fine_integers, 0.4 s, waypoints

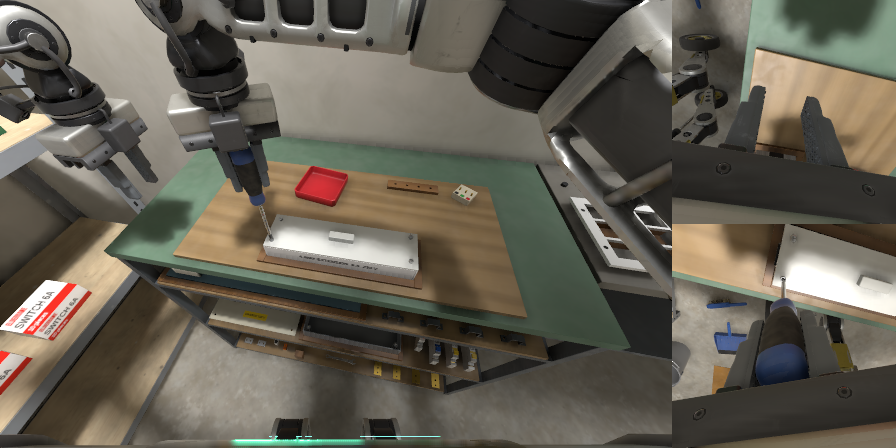R 401 127 211, 0 -1 -100, 29 -96 1, 29. L 441 338 169, 0 0 -100, 98 -19 0, 33. Base. Head 0 50. Camera 117 0 451, 64 0 -77, 0 -100 0
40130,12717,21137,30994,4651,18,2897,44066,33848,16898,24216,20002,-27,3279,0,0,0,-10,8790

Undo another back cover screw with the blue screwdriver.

40043,12810,21233,29987,-9272,0,0,44088,33864,16862,24205,19994,63,3279,-16,-3,-2,52,8618
